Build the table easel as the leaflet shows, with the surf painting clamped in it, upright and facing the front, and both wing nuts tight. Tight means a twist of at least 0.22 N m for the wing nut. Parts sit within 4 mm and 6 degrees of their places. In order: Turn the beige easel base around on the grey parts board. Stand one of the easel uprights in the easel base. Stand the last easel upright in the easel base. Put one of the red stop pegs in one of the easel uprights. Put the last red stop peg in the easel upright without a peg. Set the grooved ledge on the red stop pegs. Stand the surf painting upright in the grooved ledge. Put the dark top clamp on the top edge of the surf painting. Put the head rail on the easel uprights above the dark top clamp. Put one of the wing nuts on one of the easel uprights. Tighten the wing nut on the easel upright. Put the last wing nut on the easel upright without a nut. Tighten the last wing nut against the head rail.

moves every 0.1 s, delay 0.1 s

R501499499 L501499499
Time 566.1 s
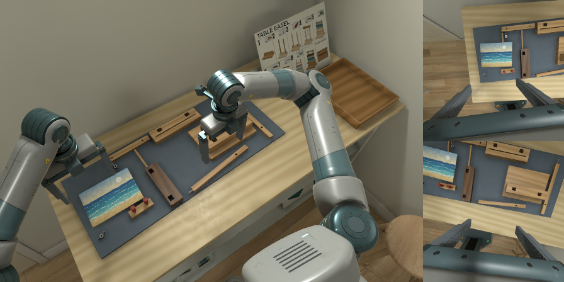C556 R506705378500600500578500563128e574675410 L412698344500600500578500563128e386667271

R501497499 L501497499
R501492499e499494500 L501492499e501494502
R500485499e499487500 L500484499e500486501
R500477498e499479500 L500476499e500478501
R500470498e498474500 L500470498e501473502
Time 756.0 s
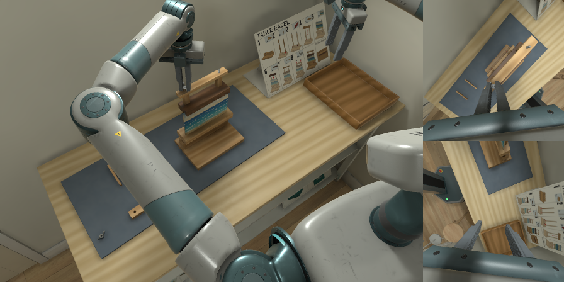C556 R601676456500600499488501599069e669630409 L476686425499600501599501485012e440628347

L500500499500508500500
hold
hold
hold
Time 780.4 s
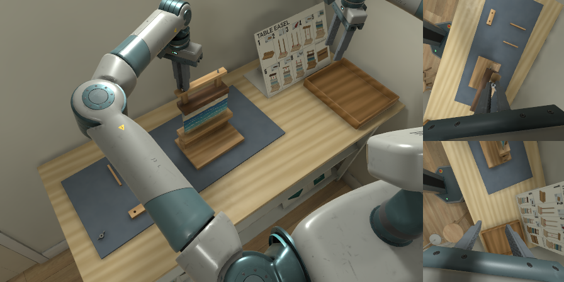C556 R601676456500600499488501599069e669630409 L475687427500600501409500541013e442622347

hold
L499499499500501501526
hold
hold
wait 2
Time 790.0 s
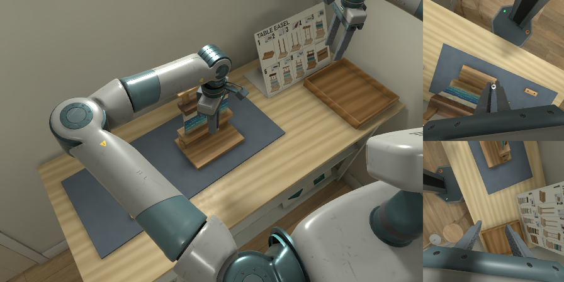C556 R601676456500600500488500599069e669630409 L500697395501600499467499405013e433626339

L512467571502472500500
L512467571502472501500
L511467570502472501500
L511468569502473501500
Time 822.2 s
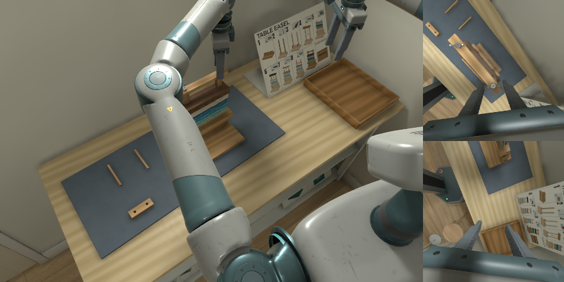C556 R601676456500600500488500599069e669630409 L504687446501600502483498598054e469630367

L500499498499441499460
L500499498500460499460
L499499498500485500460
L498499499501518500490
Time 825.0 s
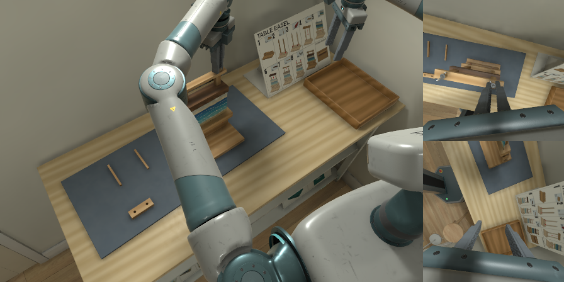C556 R601676456500600500488500599069e669630409 L503687448501600501555499584013e471631368

L500499498
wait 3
L500499498
L501500497
L501500496
L501500496
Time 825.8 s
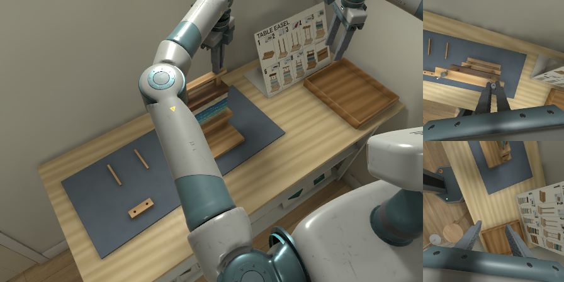C556 R601676456500600499488501599069e669630409 L503687447501600501553499585013e471631368

L501500496
hold
hold
hold
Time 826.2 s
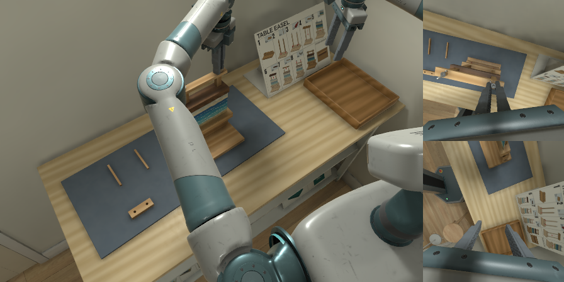C556 R601676456500600500488500599069e669630409 L504687447500600501553499585013e470630367

L500500498500500499526
hold
hold
hold
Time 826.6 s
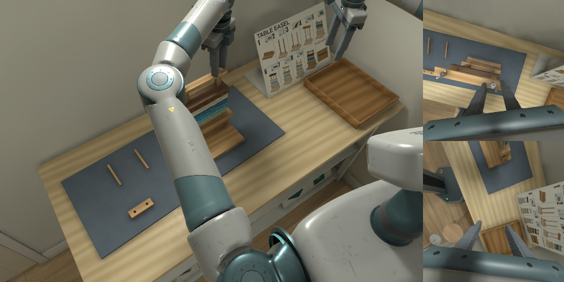C556 R601676456500600499488501599069e669630409 L504687447501600501553498585038e470631367

hold
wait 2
L499492498
L499484497
L499472492
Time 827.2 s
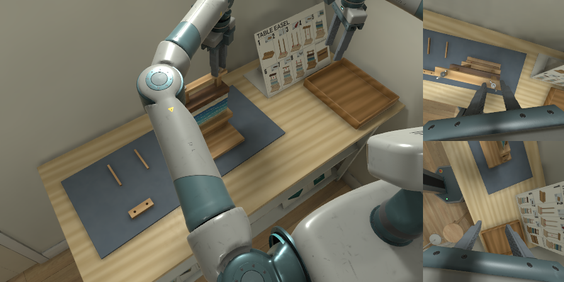C556 R601676456500600499488501599069e669630409 L504686447501600501553498585039e470631367

L499466483
L498465465
L498470448
L497474435500500500500
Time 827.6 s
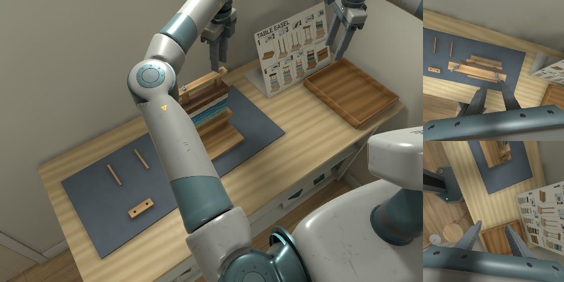C556 R601676456500600499488501599069e669630409 L504675439501600502553498585039e466625364

L497477432
L498480437e465487472
L499483447e474479473
L500488461e484481480
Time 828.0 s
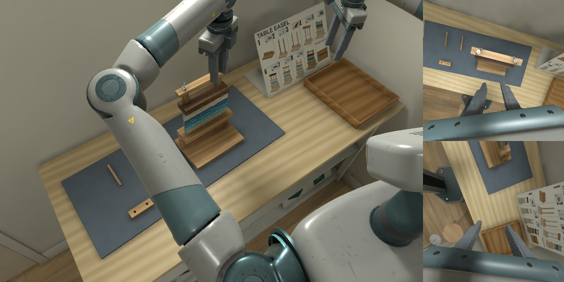C556 R601676456500600499488501599069e669630409 L503667417501600503553497585039e450620353

L500492474
L500496486
hold
hold
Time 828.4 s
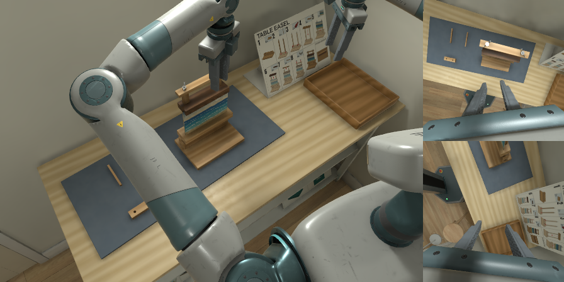C556 R601676456500600499488501599069e669630409 L503665409501600502553498585039e445615347

L499499498
hold
L500500498500500500462
L500506499502501502500
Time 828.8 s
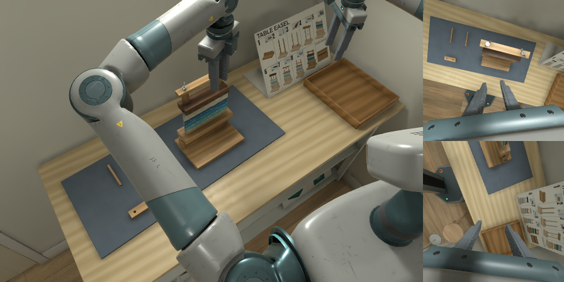C556 R601676456500600499488501599069e669630409 L503665409501600502553498585038e445615347

L502515501504502504500
L504531504508503508500
L507547507511505512500
L510562510515507516500
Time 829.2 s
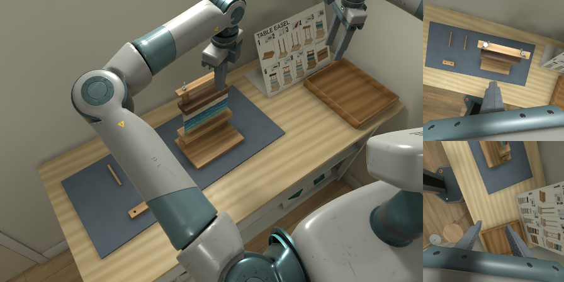C556 R601676456500600500488500599069e669630409 L504672410495600508555497583000e445616348

L512571512517508519500
L513575512519508520500
L513576512520508521500e529531529
L513576512520509521500e535536531
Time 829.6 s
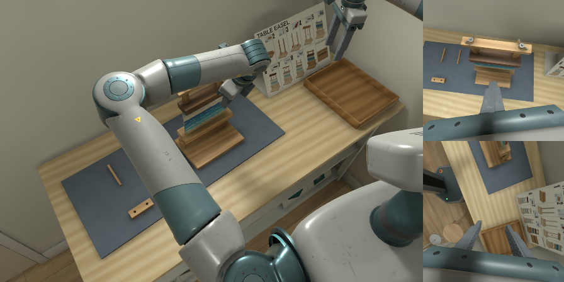C556 R601676456500600499488501599069e669630409 L508697415474592529564494577000e450624355

L514575512519509521500
L515575512519509520500
L515574513519509520500
L515572512519509520500
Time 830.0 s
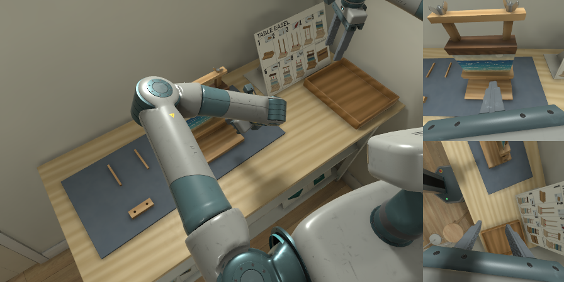C556 R601676456500600500488500599069e669630409 L513725420456574552573495568000e465638366

L513567513519508519500
L508554513516507516500
L502539515512505512500
L494521517507503507500
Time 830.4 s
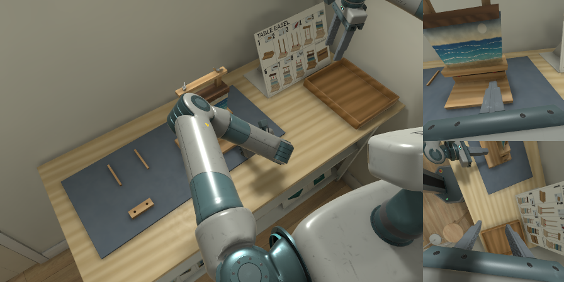C556 R601676456500600499488501599069e669630409 L518747425449551569580499560000e484660373

L489510517
L488502514
L492500509
L496498504
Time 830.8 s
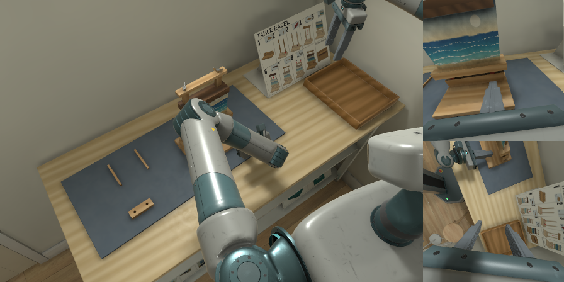C556 R601676456500600500488500599069e669630409 L515752431448545572581500559000e487665373

L498498501
hold
hold
hold
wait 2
